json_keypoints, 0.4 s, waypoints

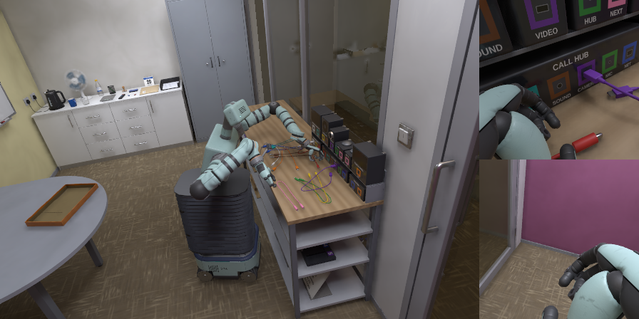R 426 -479 243, 52 6 -85, 10 -99 0, 15, tips 14 20 90, 14 59 92, 6 36 62. L 650 47 30, 7 -57 -82, -99 -12 0, 12, tips 14 -22 91, 14 -58 92, 5 -36 63. Base. Camera 507 -1585 1013, -17 85 -49, 98 12 -13
{"right": {"points": [363.6, -486.1, 345.1, 424.5, -461.6, 243.1, 428.2, -496.8, 243.0], "thumb": [13.9, 19.8, 90.2], "index": [14.0, 59.2, 91.5], "middle": [5.6, 36.3, 61.8]}, "left": {"points": [642.4, 116.1, 127.7, 634.4, 45.3, 29.8, 666.5, 49.2, 29.7], "thumb": [14.4, -21.9, 90.6], "index": [14.1, -57.5, 91.8], "middle": [5.0, -36.2, 62.6]}, "base": [0.0, 0.0, 0.000]}

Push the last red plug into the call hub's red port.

{"right": {"points": [363.7, -486.3, 345.0, 424.5, -461.8, 243.0, 428.2, -497.0, 242.9], "thumb": [14.0, 19.2, 90.4], "index": [13.9, 59.7, 91.5], "middle": [5.6, 36.3, 61.9]}, "left": {"points": [645.5, 96.7, 101.4, 639.7, 25.0, 4.0, 672.0, 29.6, 4.1], "thumb": [14.4, -21.4, 90.6], "index": [13.9, -57.5, 91.7], "middle": [4.9, -36.3, 63.2]}, "base": [0.0, -0.1, 0.000]}
